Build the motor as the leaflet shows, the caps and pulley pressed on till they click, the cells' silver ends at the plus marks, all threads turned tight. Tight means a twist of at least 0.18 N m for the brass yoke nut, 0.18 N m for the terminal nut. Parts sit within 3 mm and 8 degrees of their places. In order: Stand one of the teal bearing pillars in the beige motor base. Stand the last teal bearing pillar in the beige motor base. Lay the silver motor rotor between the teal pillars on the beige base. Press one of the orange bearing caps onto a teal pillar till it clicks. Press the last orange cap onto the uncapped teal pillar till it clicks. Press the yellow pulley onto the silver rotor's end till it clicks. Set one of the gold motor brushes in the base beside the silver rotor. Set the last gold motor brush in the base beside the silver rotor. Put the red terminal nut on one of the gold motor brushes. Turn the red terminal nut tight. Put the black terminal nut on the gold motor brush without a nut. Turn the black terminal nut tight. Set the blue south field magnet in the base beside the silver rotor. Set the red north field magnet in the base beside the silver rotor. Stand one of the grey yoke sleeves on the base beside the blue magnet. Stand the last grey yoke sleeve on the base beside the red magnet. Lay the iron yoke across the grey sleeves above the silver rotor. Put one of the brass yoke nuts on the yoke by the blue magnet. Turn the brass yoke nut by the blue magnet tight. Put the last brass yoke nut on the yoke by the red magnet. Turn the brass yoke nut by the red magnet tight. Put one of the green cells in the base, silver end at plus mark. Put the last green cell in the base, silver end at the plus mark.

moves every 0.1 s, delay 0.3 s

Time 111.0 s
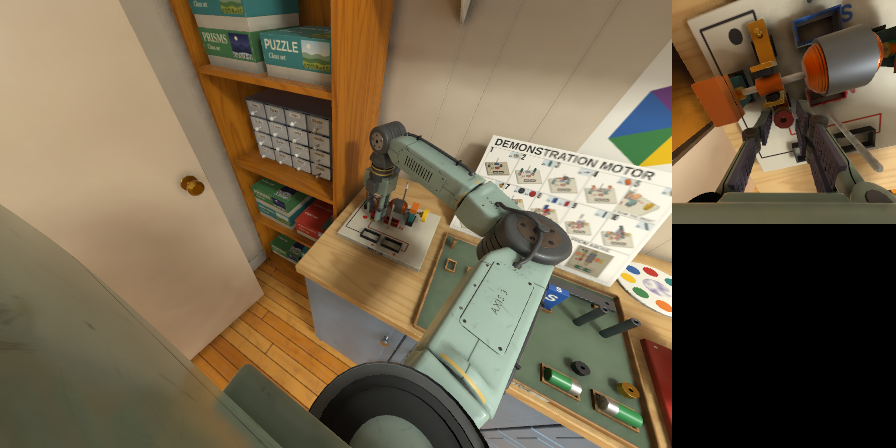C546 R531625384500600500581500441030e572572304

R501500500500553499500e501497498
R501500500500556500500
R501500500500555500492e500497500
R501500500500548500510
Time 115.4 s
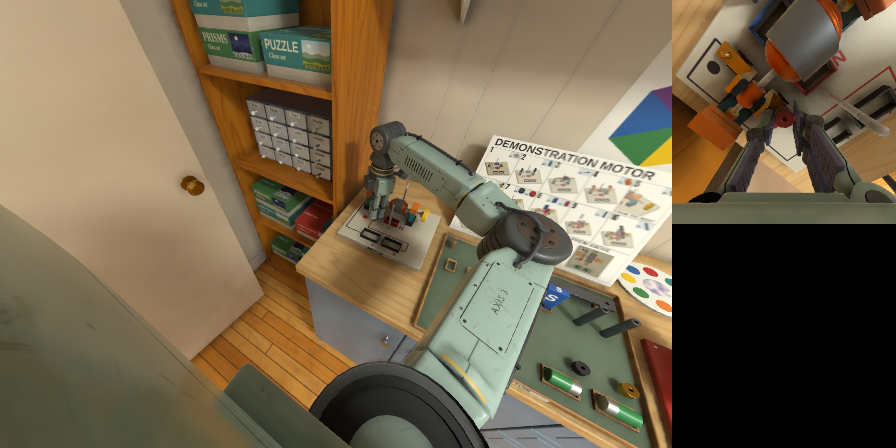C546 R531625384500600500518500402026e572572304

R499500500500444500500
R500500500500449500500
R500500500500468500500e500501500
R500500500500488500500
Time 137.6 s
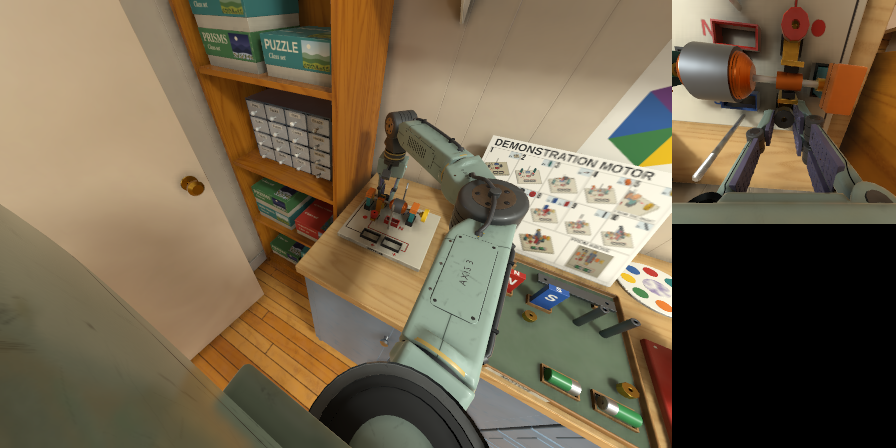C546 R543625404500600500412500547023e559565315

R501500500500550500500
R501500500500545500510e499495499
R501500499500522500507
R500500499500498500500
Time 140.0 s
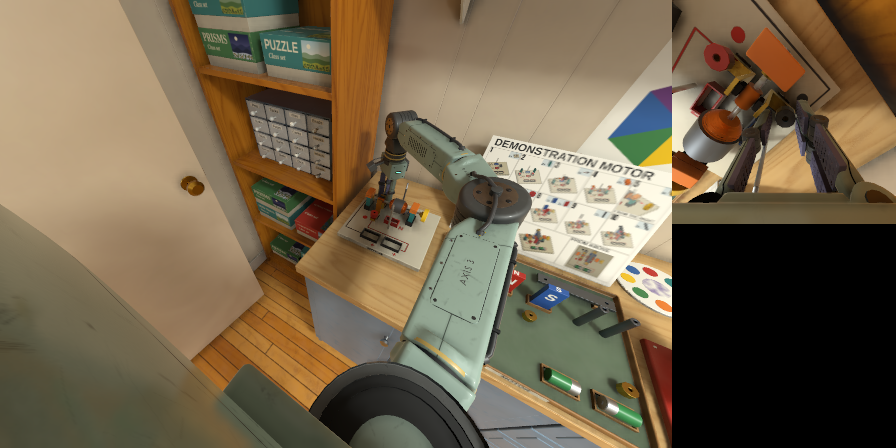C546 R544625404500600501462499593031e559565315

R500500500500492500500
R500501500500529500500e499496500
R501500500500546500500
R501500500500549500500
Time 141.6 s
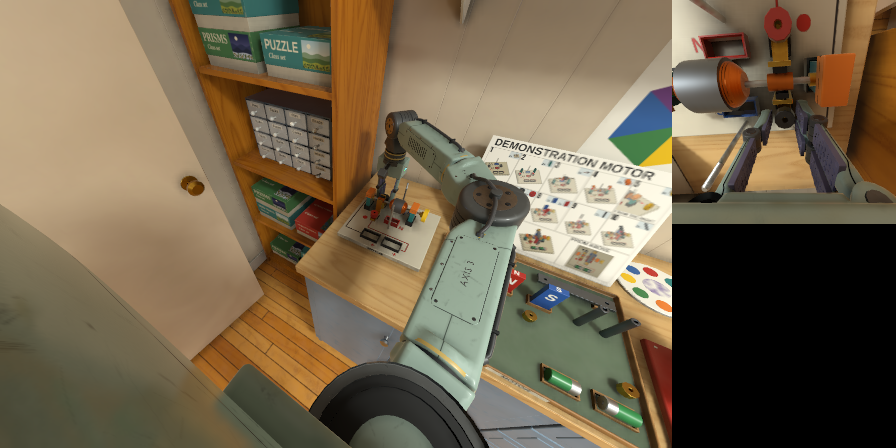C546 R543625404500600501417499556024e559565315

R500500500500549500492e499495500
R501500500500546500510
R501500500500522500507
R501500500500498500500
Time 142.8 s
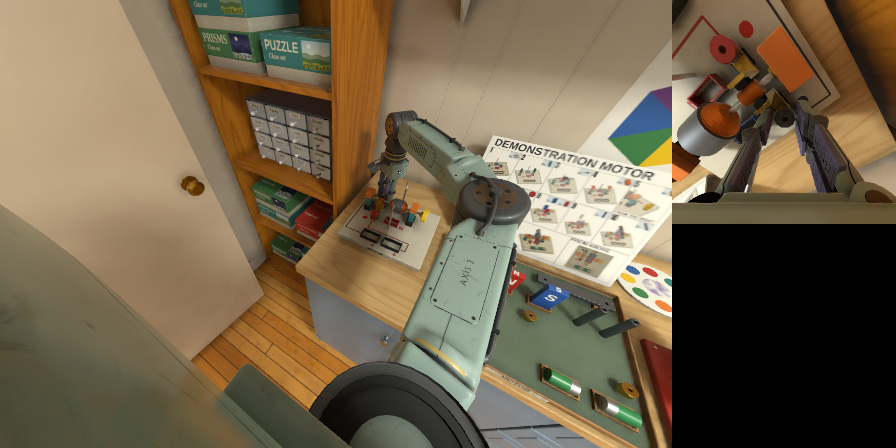C546 R544625404500600501459500591030e559564315

R500500500500492500500
R500501500500529500500e499497501
R500500500500546500500
R500500500500550500500
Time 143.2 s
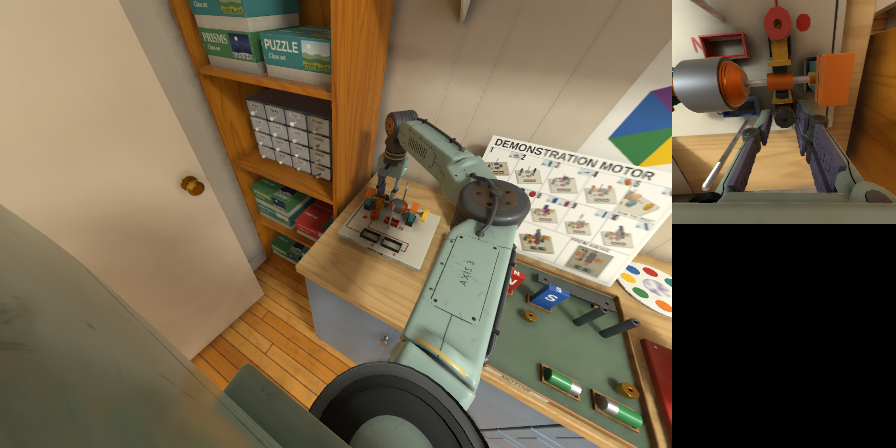C546 R544625404499600501418499557026e560566315

R500500500500550500500e499495500
R501500500500544500507
R501500500500521500500
R501500500500497500500
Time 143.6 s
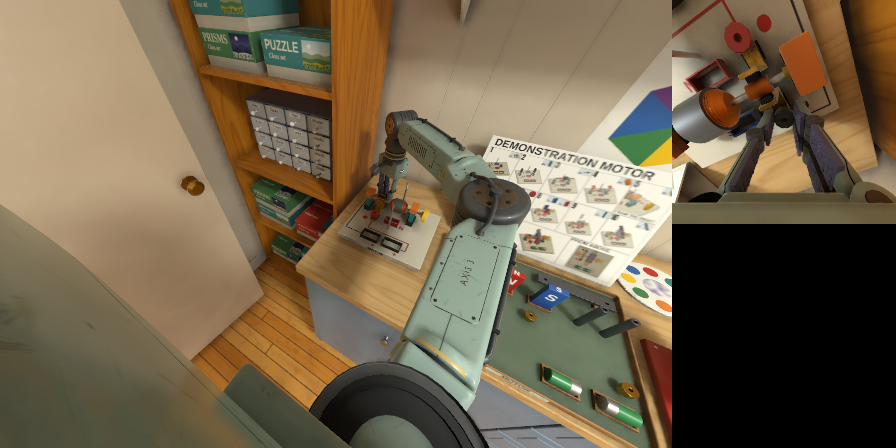C546 R543625404500600501467499594023e559564315

R500500500500486500500
R499500500500484500500
R500500500500483500500
R500500500500481500500
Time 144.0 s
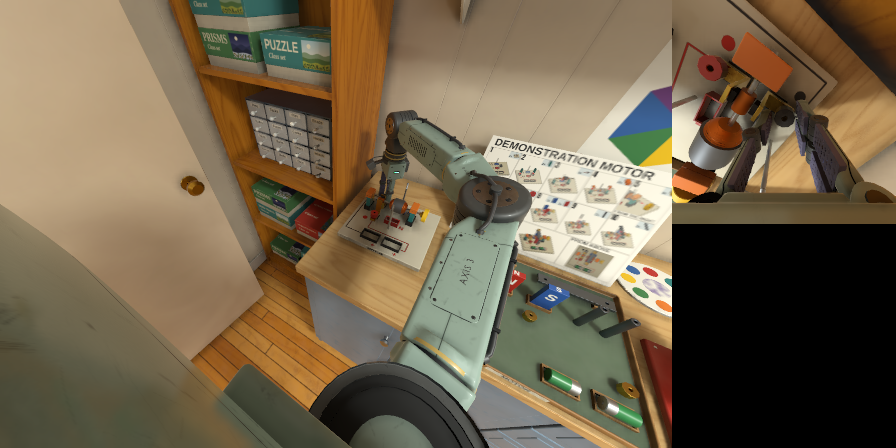C546 R544625404500600501485499599031e559564315

R500500500500470500500e499498501
R500500500500458500500
R500500500500452500500
R500500500500458500487
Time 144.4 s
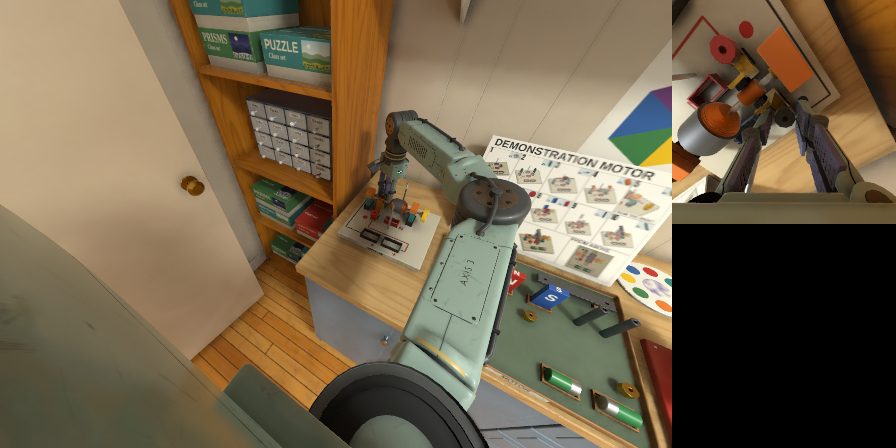C546 R544625404499600500453499588031e559564315

R500500500500492500500e500500500
R500500500500529499500
R500500500500547499500e499496500
R500500500500550500500
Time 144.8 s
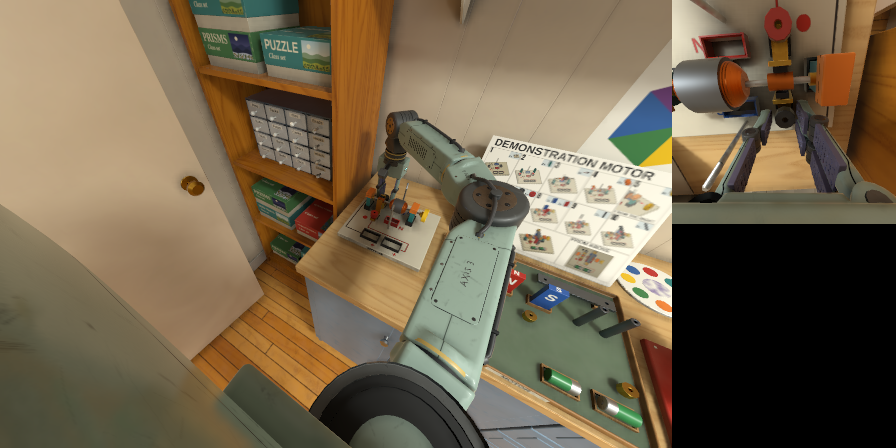C546 R544625404499600500415499553027e559566315

R500500500500550500492e499496500
R501500500500545500510
R501500500500521500507
R500500500500496500500
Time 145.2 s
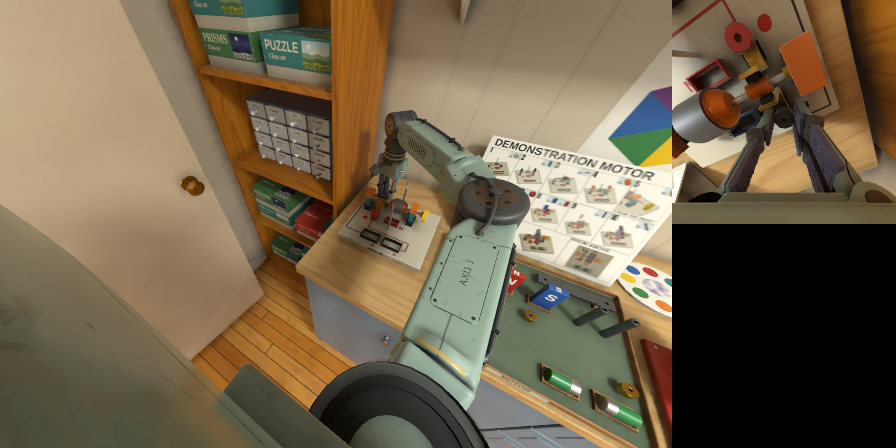C546 R543625404500600500476500597023e559564315

R499500500500486500500e500499499
R500500500500484500500
R500499500500483500500
R500500500500481500500
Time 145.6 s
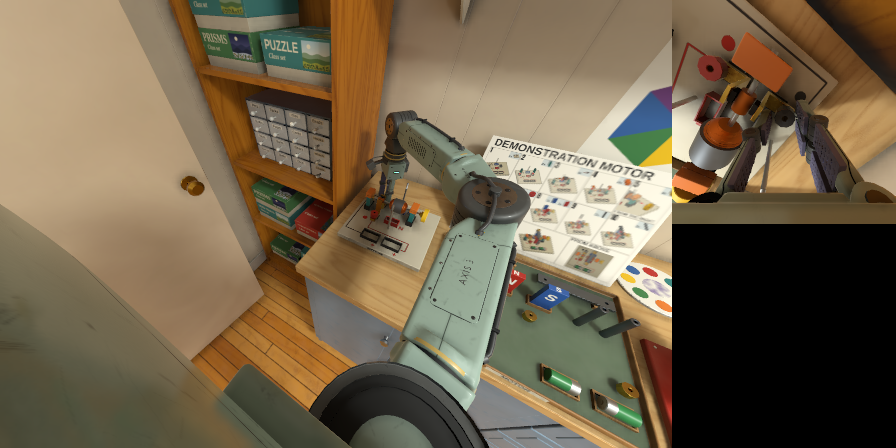C546 R543626404500600500487500599030e559564315

R500500500500470500500e500500500
R500500500500457500500
R500500500500452500500
R500500500500459500487e500501500
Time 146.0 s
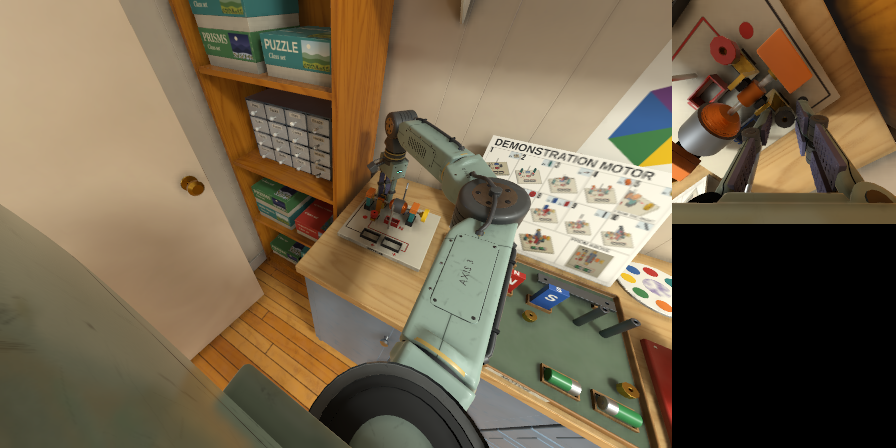C546 R544625404500600500459500591030e559565315

R500500500500492500500
R500500500500528500500
R500501500500546500500e500497499
R500501500500549500500
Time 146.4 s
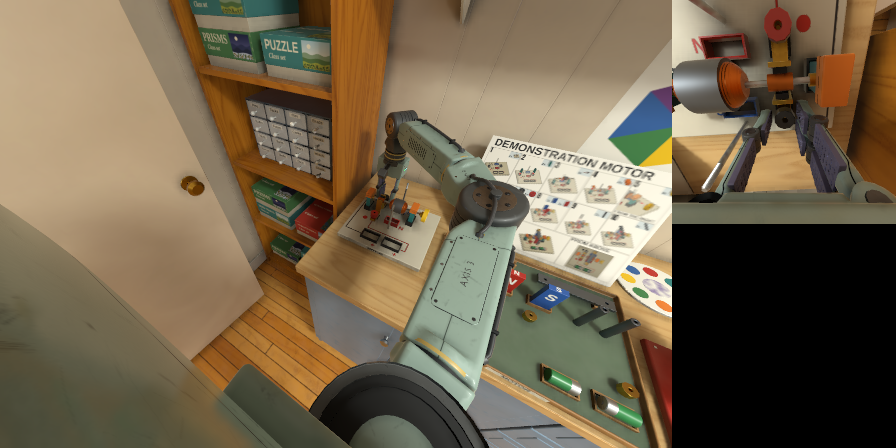C546 R544625404500600500415499553028e559565315

R500501500500549500491
R500501500500546500500e499496500
R501501500500530500500
hold
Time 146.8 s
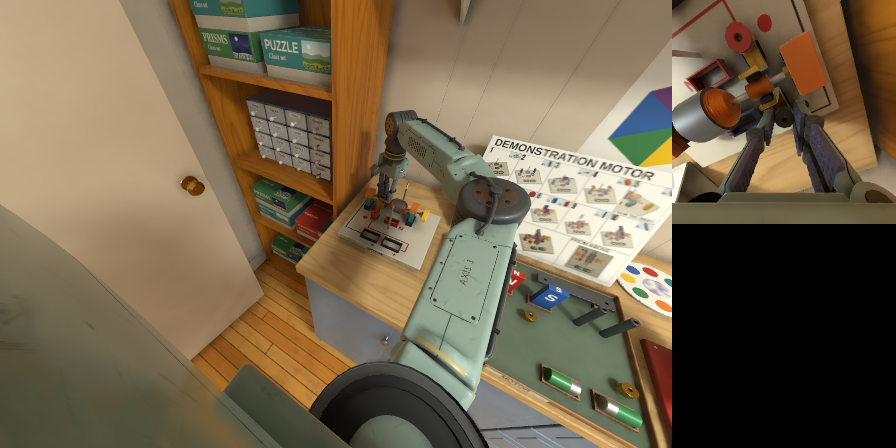C546 R543625404500600501466499594023e559565315

hold
R501501500500500500500
R501501500500497500510
R501501500500480500507
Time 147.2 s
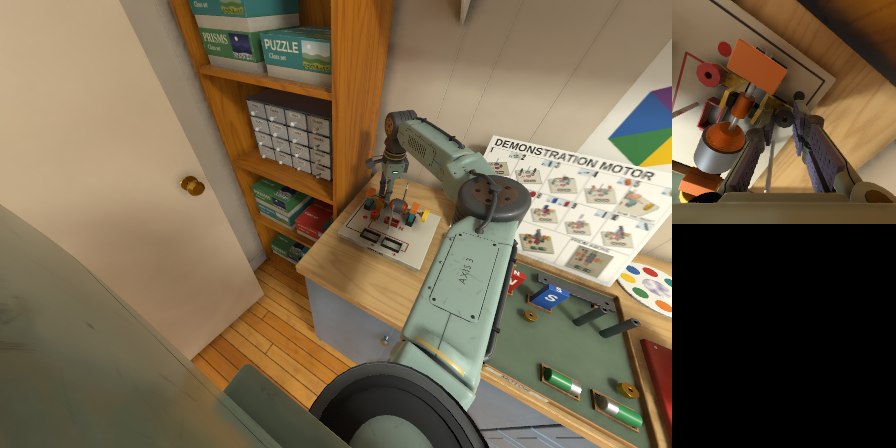C546 R543625404500600501500499600023e559563315

R500500500500461500500
R499499500500451500500e500501500
R500499500500450500500
R500500500500450500500
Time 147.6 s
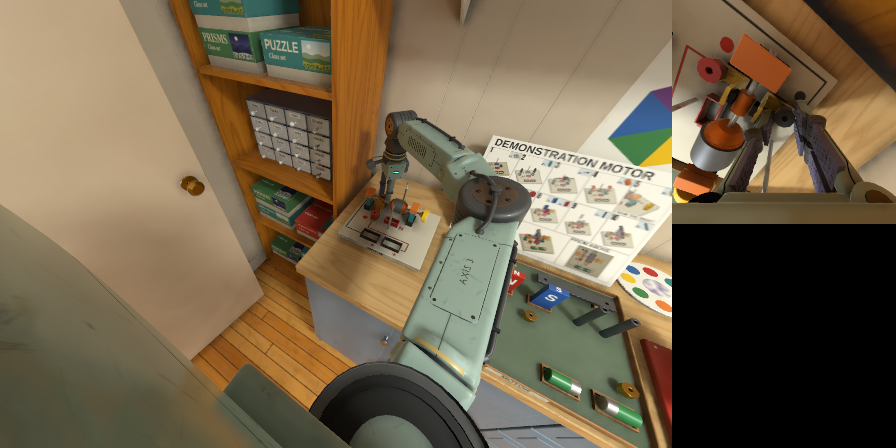C546 R544625404500600500480500598030e559565315

R500501500500458500487e500502501
R500501500500493500500
R499499500500529500500
R500499500500547500500e499496500
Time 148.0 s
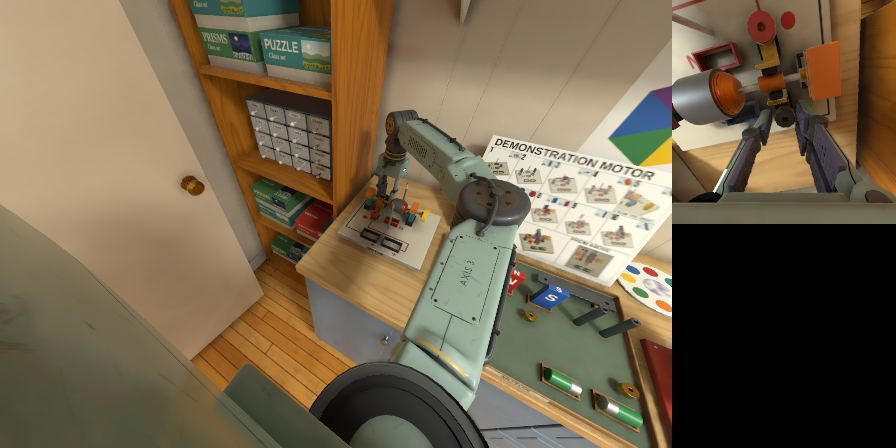C546 R544625404499600500416499554027e560566315

R500499500500549500500
R500499500500550500492
R501499500500542500510e499495500
R501499500500509500507
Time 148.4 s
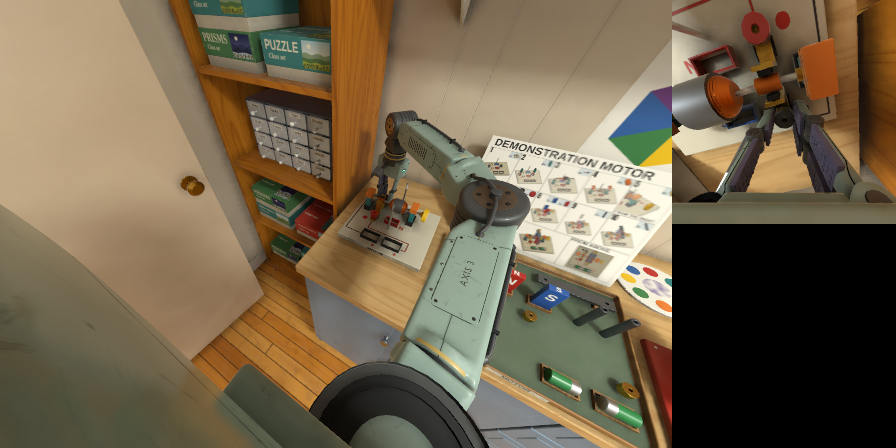C546 R543625404500600501450499586023e559564315

R500499500500471500500
R499501500500453500500e500503502
R500501500500450500500
R500500500500450500500
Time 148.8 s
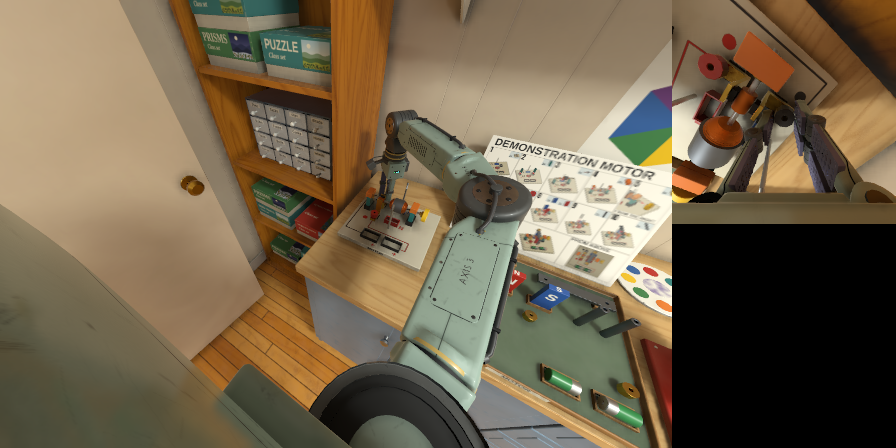C546 R544625404500600501471499596030e559564315

R500500500500458500487e500502500
R500500500500491500500
R500499500500529499500
R500500499500547500500e500496500
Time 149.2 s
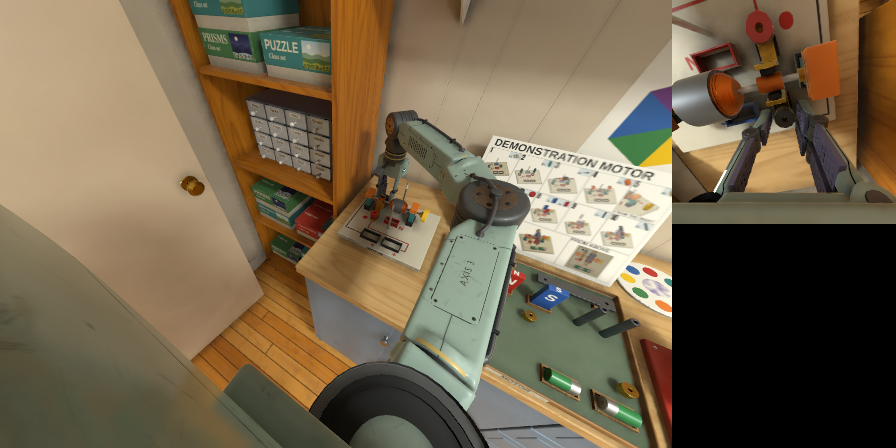C546 R544625404499600500419499559029e559566315

R500500499500549500500
R500500499500550500492
R500500500500542500510e499496500
R500500500500509500507
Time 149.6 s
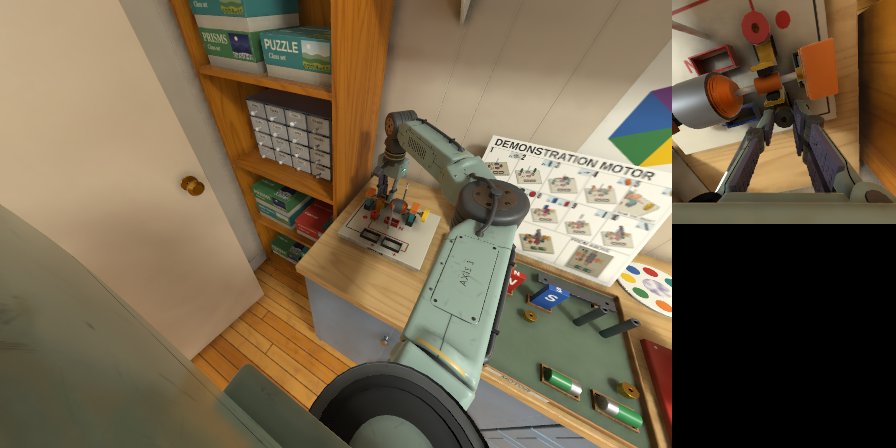C546 R543625404500600501450499586023e559564315

R500500500500474500500
R500500500500467500500
R501500500500476500500
R500500500500482500500e499498501
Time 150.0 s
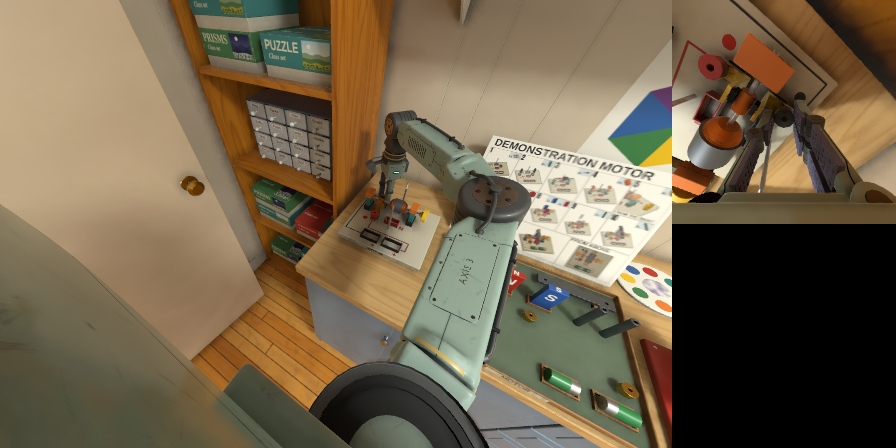C546 R543625404500600501480499598030e559565315

R500500500500484500500
R499499500500484500500
R500500500500481500500
R500500500500470500500
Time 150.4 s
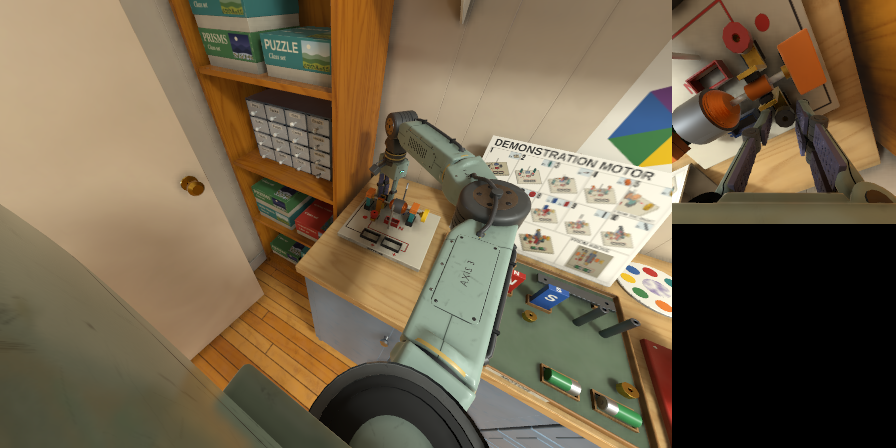C546 R544625404500600501447499585030e559564315

R500500500500465500487e499500502
R500500500500493500500
R500500500500529500500
R501501499499547500500
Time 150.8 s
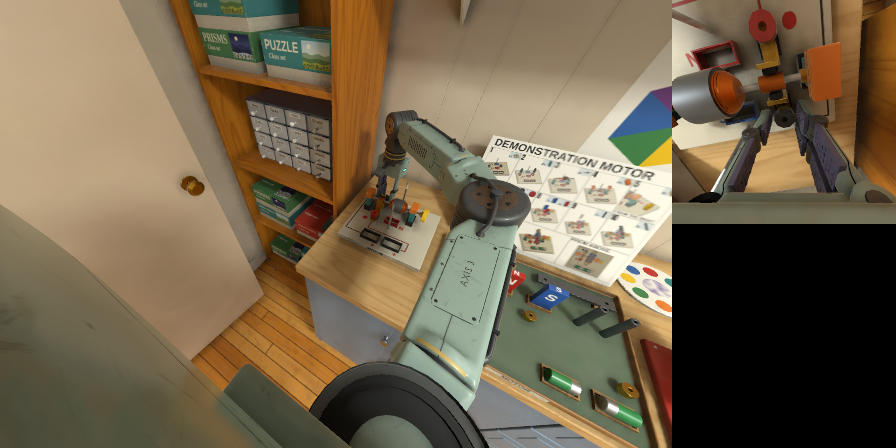C546 R543625404499600501419499559030e560565315

R501501499499550500500e499496499
R500500499500549500500
R500500499500542500510
R500500500500509500507
